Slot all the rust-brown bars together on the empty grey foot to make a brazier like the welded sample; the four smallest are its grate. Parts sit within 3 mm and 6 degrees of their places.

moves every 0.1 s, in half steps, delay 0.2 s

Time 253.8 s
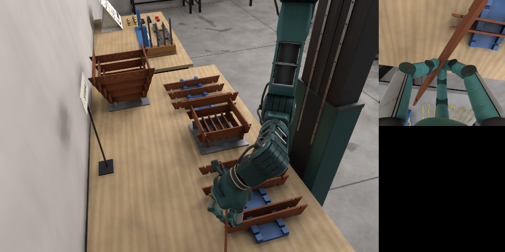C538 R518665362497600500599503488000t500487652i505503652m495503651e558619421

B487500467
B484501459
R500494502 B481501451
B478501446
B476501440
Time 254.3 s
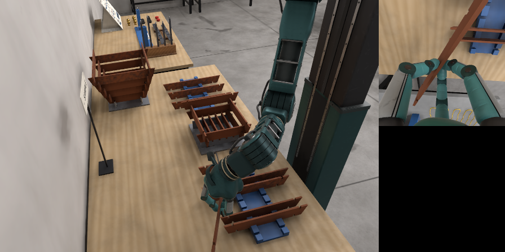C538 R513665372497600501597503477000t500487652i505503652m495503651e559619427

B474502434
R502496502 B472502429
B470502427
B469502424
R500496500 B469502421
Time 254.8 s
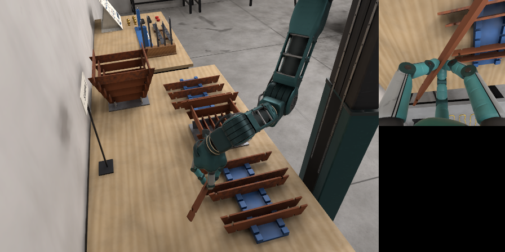C538 R506665396498600501589503455000t500487652i505503652m495503651e564619438

B468503419
B468503418
B468503421
R502496500 B468503423
B469502425
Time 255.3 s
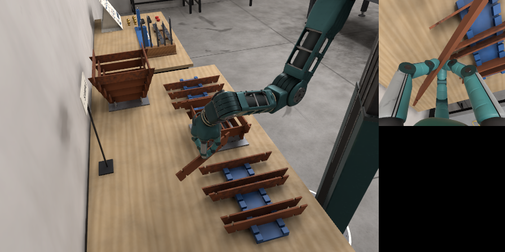C538 R505665428498600502571503430000t500487652i505503652m495503651e574619450

B471502427
B473502430
B474502435
B476502442
B479502448
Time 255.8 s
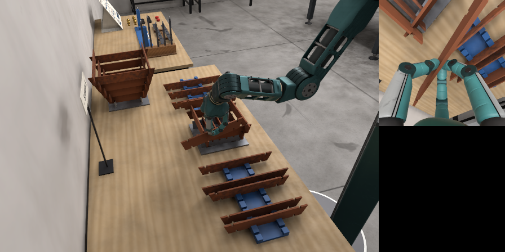C538 R515665456498600502548503412000t500487652i505503652m495503651e586619458

R500496498 B482501454
B485501461
R500498498 B488501468
B491501476
B494501484
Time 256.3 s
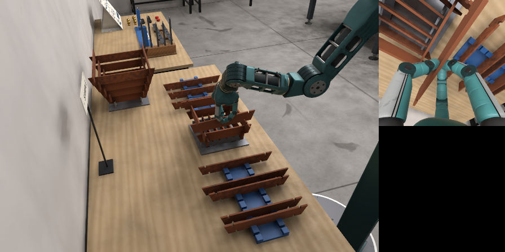C538 R525665473499600503530503405000t500487652i505503652m495503651e596619461

R500496498
hold
R498496500
hold
hold
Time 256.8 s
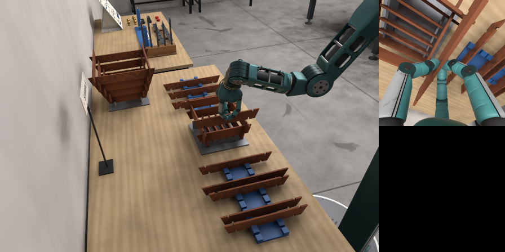C538 R529665477499600503526503403000t500487652i505503652m495503651e598619461

hold
R502506500 B500500500
R502516498
R502512498
R500502500
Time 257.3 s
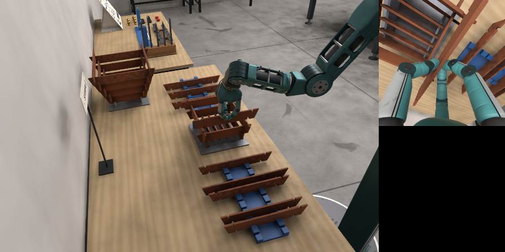C538 R528665477499600503526503403000t500487652i505503652m495503651e598619461

hold
hold
R500500500
R498506498
R500508498
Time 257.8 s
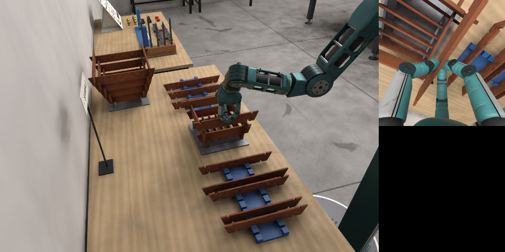C538 R528668477499600503525503403000t500487652i505503652m495503651e599619461

R500508500
R504512499
R504514497
R500510500
R494502503
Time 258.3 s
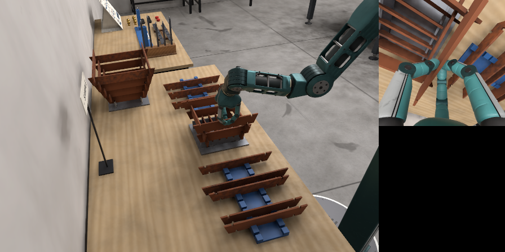C538 R528671477499600503526503403000t500487652i505503652m495503651e599619461

R496498501
R503500495
R504502499
R503502504
R500504502
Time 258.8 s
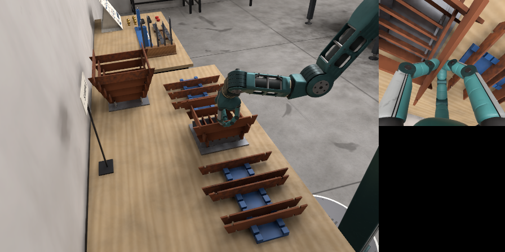C538 R528673477499600503525503403000t500487652i505503652m495503651e599619461

R500508500
hold
R502498500
hold
hold
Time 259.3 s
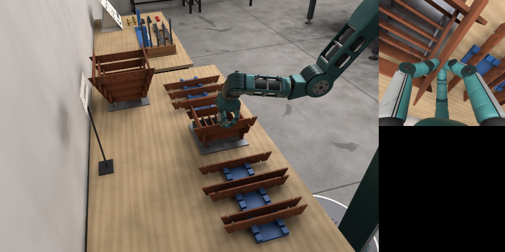C538 R528675477499600503526503403000t500487652i505503652m495503651e599619461

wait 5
R502500500t500513493i483490488m516491489
Rt500501500i499500500m501500500
R502500500500500498500t500499500i501500500m499500500
Rt500499500i501501500m499501500
Rt500499499i501501499m499501499
Rt500498499i502501499m498501499
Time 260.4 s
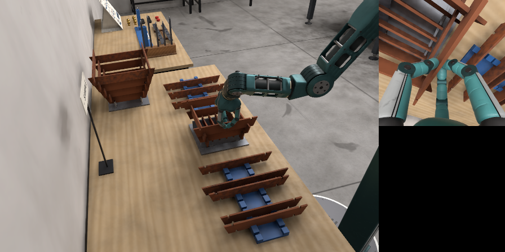C538 R528675477499600503526503403004t500484653i507504653m493504652e599619461

Rt500493499i510506499m491505500
Rt500493500i512507499m489506500
Rt500496501i508505500m492505501
Rt500501501i503502501m497502501
Rt500503501
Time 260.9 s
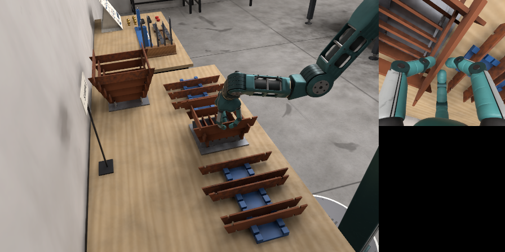C538 R528675477500600503525503403023t500477652i516509652m485509651e599619461

Rt500503500
hold
hold
R500472500
R501450496500508500500
R503458479500534500500
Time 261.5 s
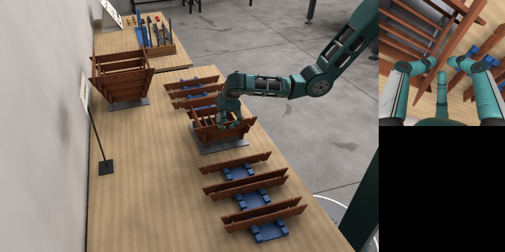C538 R528675477500600503525503403023t500480653i517510653m483510652e599619461

R502478459500560502500
R488496443497568508500
R470510431494566517500
R461518423487560524500
R456520415482558527500
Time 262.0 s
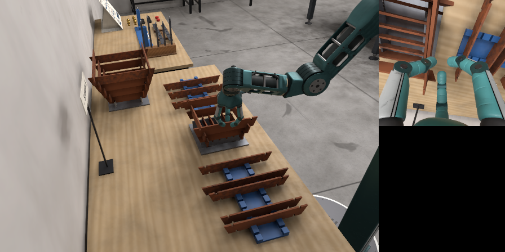C538 R528667469497600502488502401023t500480653i517510653m483510652e592615458

R464520412477558525500
R473520409475560522500
R487520409472564516500
R500516411469568508500
R512514413470568500500
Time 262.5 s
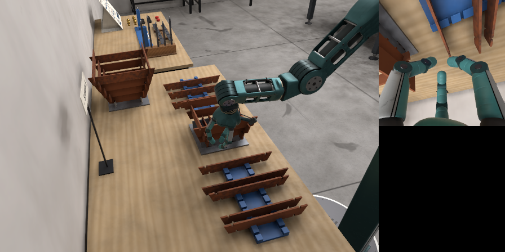C538 R517673445474596494438479424023t500480653i517510653m483510652e585609450

R523512416473570494500
R536510422478570487500
R548508427481568480500
R559508431484566474500
R570506436490564469500
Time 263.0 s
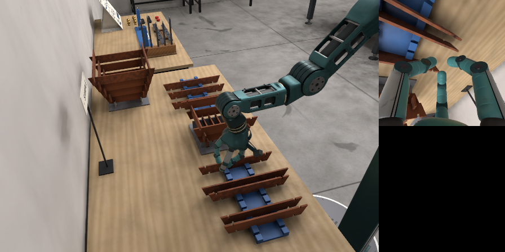C538 R522677421470595492406469484023t500480653i517510653m483510652e585607445

R579504443497560466500
R581504446501558465500
R567506442501564476500
R546512437500572486500
R530518439499576494500
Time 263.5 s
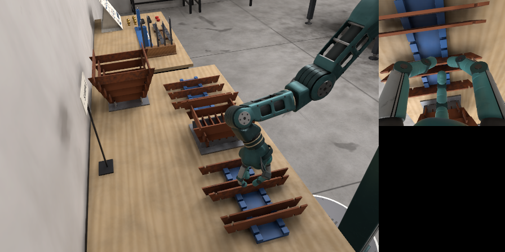C538 R542678404494600498410495542023t500480653i517510653m483510652e588609440

R521520445500574500500
R516522457498568500500
R514524470498558502500
R508530483498538502500
R503532494498520502500
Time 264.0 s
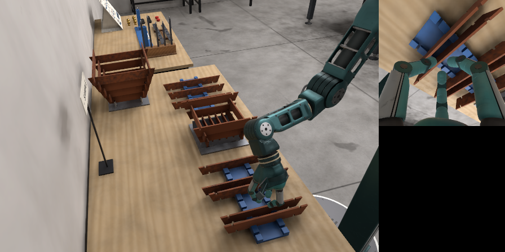C538 R551683389501600501456500590023t500480653i517510653m483510652e598615438

R500520500
R500506500500502502500
hold
hold
R500514500498500500500
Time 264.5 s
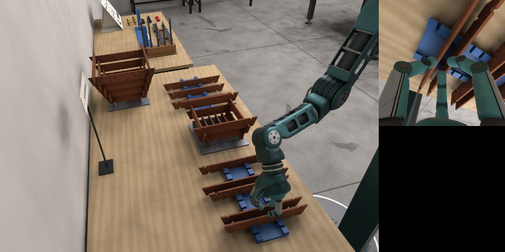C538 R552689387500600500475500597023t500480653i517510653m483510652e602617439

R500530500
R500534500
R498530500
R500524502
R500520502t500503500i497498500m502499500
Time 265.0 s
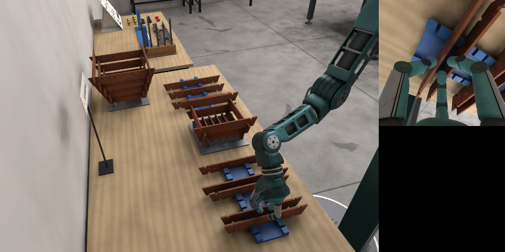C538 R552694387500600500475500597023t500480653i517510653m483510652e600616438

R500512500t500505500i495497500m504498500
R500506500t500505500
Rt500505500i495497500m504498500
Rt500505500i495497500m504498500
R500500500t500501500i495497500m504498500
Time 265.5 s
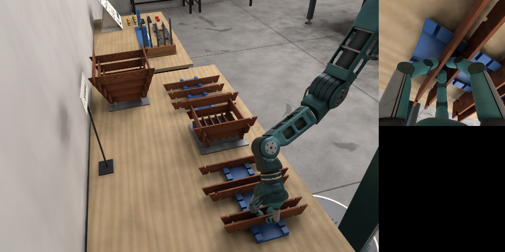C538 R552698387500600500475500597015t500484653i514508653m486508652e599614437

Rt500499499i499500499m504497500
Rm505497500
Rm505497499
Rm506497499
Rt500505498i494496497m507496496
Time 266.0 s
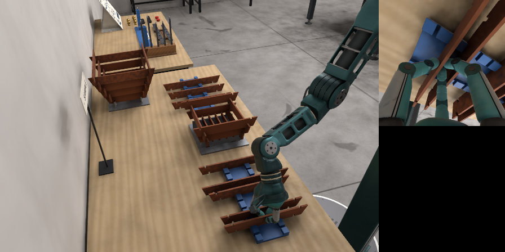C538 R552698387500600500475500597009t500485653i511506653m490506653e598614437

Rt500516492i481489488m518489486
Rt500524486i472484479m528484476
Rt500526484i473484477m529483474
hold
hold
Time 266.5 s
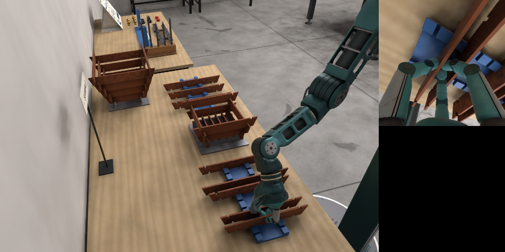C538 R552699387500600500475500597001t500486652i506503650m495503651e598614437

R498496498
hold
hold
hold
R500470500
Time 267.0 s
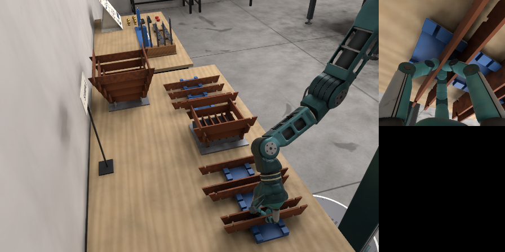C538 R552699387500600500475500597001t500486652i506503650m495503651e598614437

R501442504
R499420520500508500500
R500406544500516500500
R500410569500526500500
R500424589500532498500
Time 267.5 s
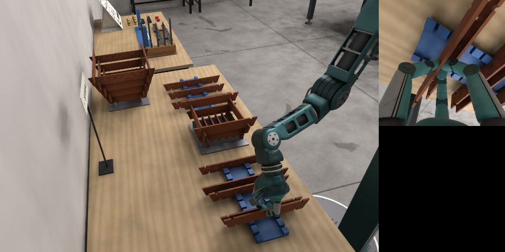C538 R552688388500600500477500597001t500486652i505503650m495503651e603618440

R500436601500536498500
R499444605500538500500
R499450605500538500500
R499454607500540500500
R497458609500540500500
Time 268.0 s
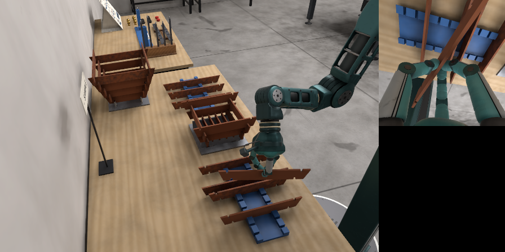C538 R551668412500600499506501600001t500486652i506503650m495503651e613625453

R497462611502540498500
R497466611502540500500
R498472613500542500500
R498478613500542500500
R498482615500542500500
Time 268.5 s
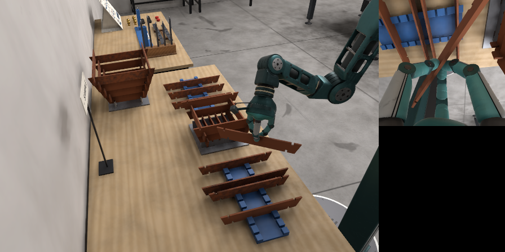C538 R551658442499600499542502591001t500486652i506503650m495503651e619627462

R498488615500542500500
R498492615502542500500
R498496615502542500500
R496500616502542502500
R496504614502542502500
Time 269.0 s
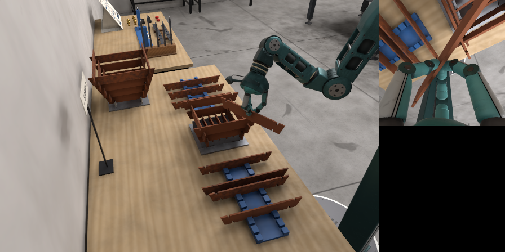C538 R550654473499600498574502567001t500486652i505503650m495503651e620627469

R497506609500540500500
R499510597500534500500
R499514581502528502500
R499520553502520502500
R498524529502510502500
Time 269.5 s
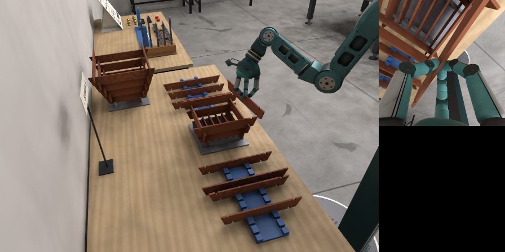C538 R549656502498600498594502535001t500486652i506503650m495503651e618626477

R499516510502504500500
hold
hold
R500500498502498502500
R500508498
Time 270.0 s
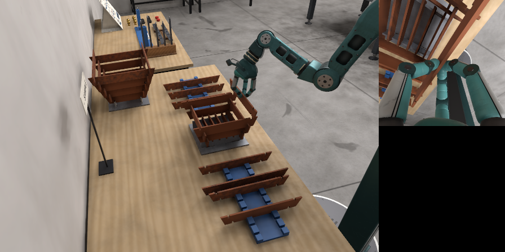C538 R549661510498600499597502526001t500486652i506503650m495503651e618625479

R500510500
R500508500500500502500
R502512502
R504514501
R500510498
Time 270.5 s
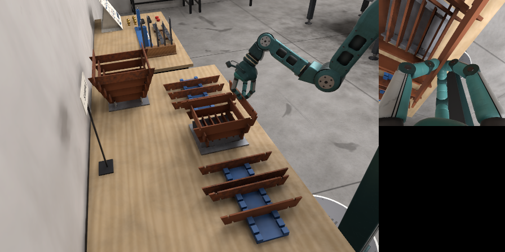C538 R549664510497600500596503526001t500486652i505503650m495503651e619626478

R497502492
R501500496
R506500501
R501500504
R496502501
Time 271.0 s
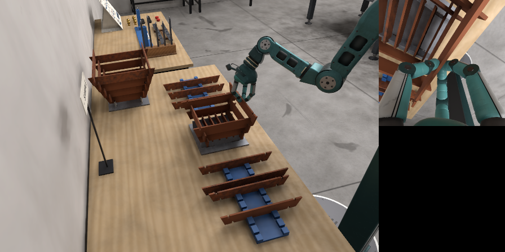C538 R549667510497600500596503526001t500486652i505503650m495503651e620626477

R496506501
R500506502
R500502500
R500500500
hold
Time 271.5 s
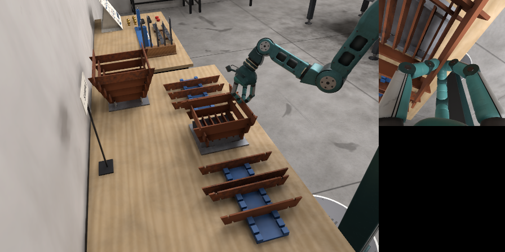C538 R549668510497600500596503526001t500486652i505503650m495503651e620626477

hold
R500500500t500519489i480488484m522487482
Rt500507497i493496496m508495495
Rt500499500i501500500m499500500
Rt500499500
Rt500499500i501501500m499501500
R500500500t500498499i501501499m499501499
Rt500495499i506504500m494503499
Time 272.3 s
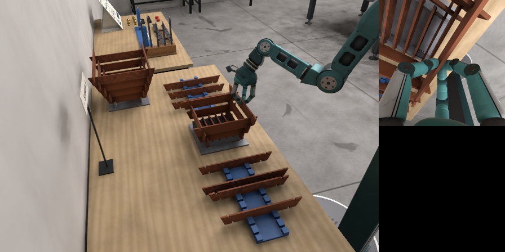C538 R549669510497600500596503526005t500484652i507504650m493504652e620626477

Rt500494500i509505501m490506500
Rt500496501i509505502m490506501
Rt500500501i505503502m494503501
Rt500502500
Rt500502500
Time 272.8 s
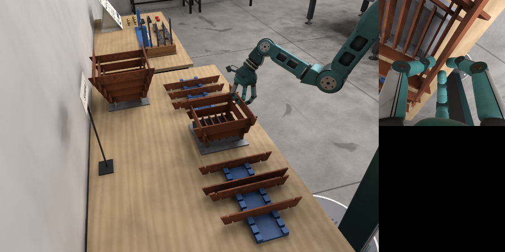C538 R549669510497600500596503526023t500478652i516509651m483510652e620626477

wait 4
R500502500
hold
hold
hold
R502472498
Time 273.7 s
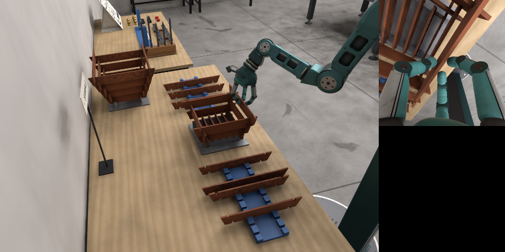C538 R549669510497600500596503526023t500480652i517510652m483510652e620626477

R500444488500494500500
R499446450500480500500
R501462407500464498500
R502476383500456498500
R499486375500452498500
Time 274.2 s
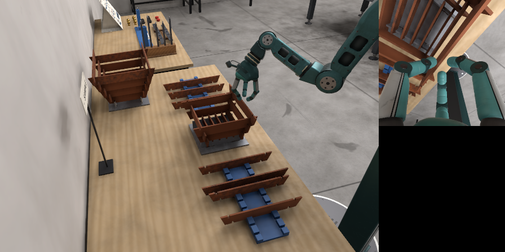C538 R549659499497600500592503540023t500480652i517510652m483510652e620626475

R498496373500450498500
R501500375500450498500
R501508375498452498500
R499514375498452498500
R499522377498452500500
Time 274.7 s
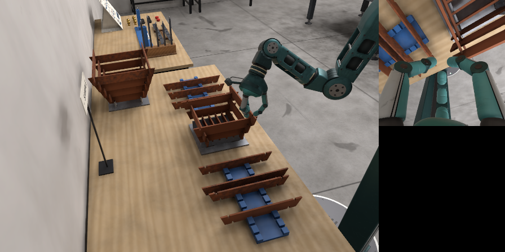C538 R549657469498600500568501574023t500480652i517510652m483510652e620627469

R499528377498452500500
R501536377498452498500
R499542379498454498500
R500548383498454500500
R500552385498454500500
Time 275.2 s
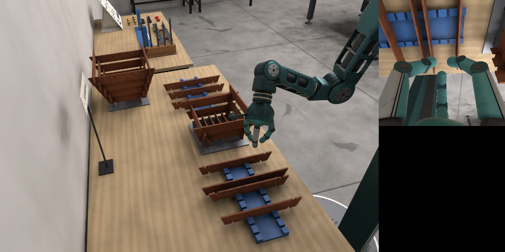C538 R550665435500600500528500596023t500480652i517510652m483510652e618627461

R498556385498456500500
R499556389498458500500
R501554405498464500500
R499550421498470502500
R499546448498480502500
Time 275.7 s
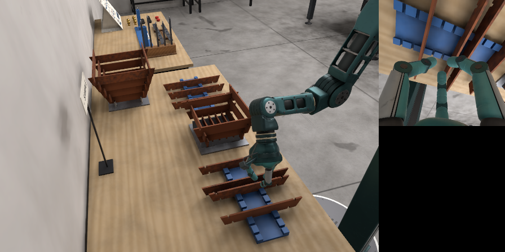C538 R550679404501600500487500599023t500480652i517510652m483510652e608623450

R500540474498490500500
R501524490498496500500
hold
hold
hold
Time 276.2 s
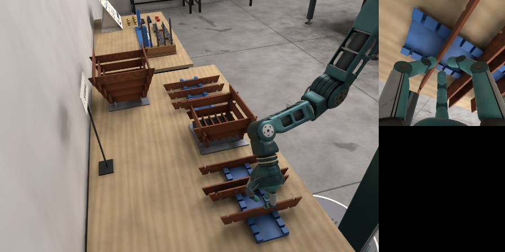C538 R550689394500600500474500597023t500480652i517510652m483510652e602618443

R498514502
R498528502
R498532500
R500528500
R502524500
R502520500t500503500i498499500m502499500
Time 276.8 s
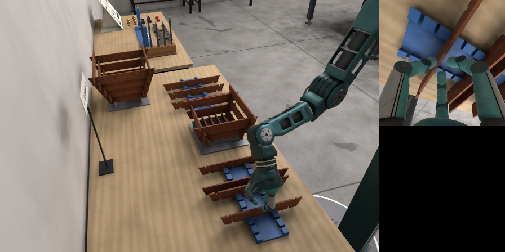C538 R550694395500600500475500597023t500480652i517510652m483510652e601617442

R500514500t500505500i496498500m503498500
Rt500505500
R498502500t500505500i496498500m504498500
Rt500505500i496498500m504498500
Rt500500499i496498500
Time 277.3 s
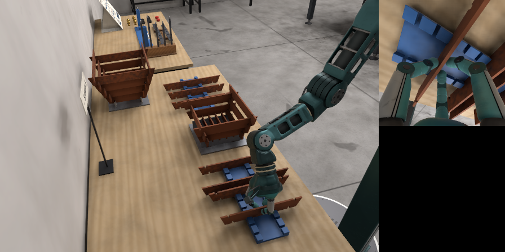C538 R550698395500600500474500597017t500484653i514508652m485509652e599616441

Rt500499500i499500500m504498500
Rm504498500
Rm504498500
Rm504497500
Rm505497500
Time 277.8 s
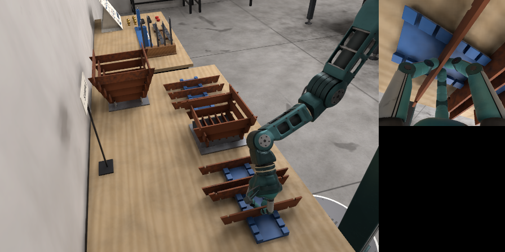C538 R550698395500600500475500597011t500485653i512507653m489506653e599616441

Rm505497499
Rt500507497i493496496m508496495
Rt500517491i481489488m519489486
Rt500526485i472484478m528484475
Rt500527483i474485478m529483474
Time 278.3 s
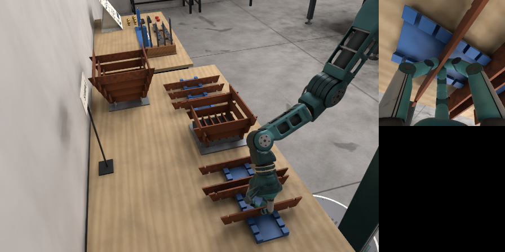C538 R550699395500600500475500597005t500485653i509505651m494504653e599616441

Rm529483474
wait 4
R500496500
hold
hold
R500468500
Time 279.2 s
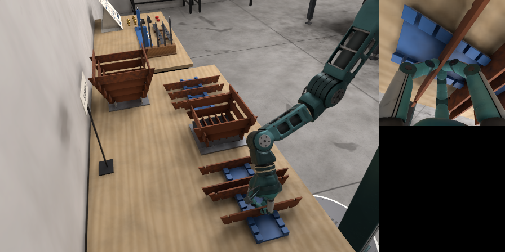C538 R550699395500600500475500597001t500487652i506503649m495503651e599616441

R497438505500502500500
R485422526500512500500
R474418556500524500500
R460420576500532500500
R455428585500538500500
